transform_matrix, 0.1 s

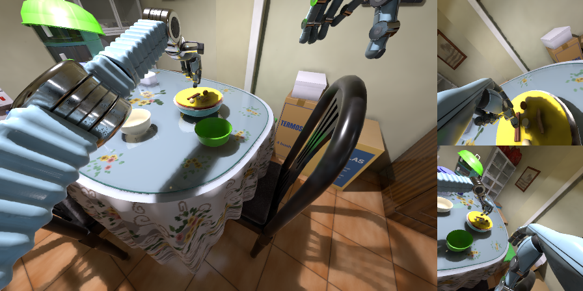R 502 -249 305, 0 0 -100, 100 0 0, 108, tips 16 23 126, 25 155 127, 7 155 127, -11 156 122, -28 156 103. L 878 -39 126, 0 0 -100, -93 38 0, 9, tips 17 -66 127, 16 -112 127, 7 -69 81, -9 -63 71, -21 -60 63. Camera 257 -15 335, 73 -13 -67, -18 -98 0
right matrix: -0.001 1.000 -0.001 0.502 1.000 0.001 0.000 -0.249 0.000 -0.001 -1.000 0.305; gripper: 0.108; thumb: 0.016 0.023 0.126; index: 0.025 0.155 0.127; middle: 0.007 0.155 0.127; ring: -0.011 0.156 0.122; little: -0.028 0.156 0.103
left matrix: -0.377 -0.926 -0.002 0.878 -0.926 0.377 0.001 -0.039 0.000 0.002 -1.000 0.126; gripper: 0.009; thumb: 0.017 -0.066 0.127; index: 0.016 -0.112 0.127; middle: 0.007 -0.069 0.081; ring: -0.009 -0.063 0.071; little: -0.021 -0.060 0.063

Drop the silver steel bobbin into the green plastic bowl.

left matrix: -0.376 -0.927 -0.002 0.878 -0.927 0.376 0.000 -0.040 0.000 0.002 -1.000 0.125; gripper: 0.008; thumb: 0.016 -0.066 0.127; middle: 0.007 -0.069 0.082; ring: -0.009 -0.063 0.072; little: -0.020 -0.060 0.063
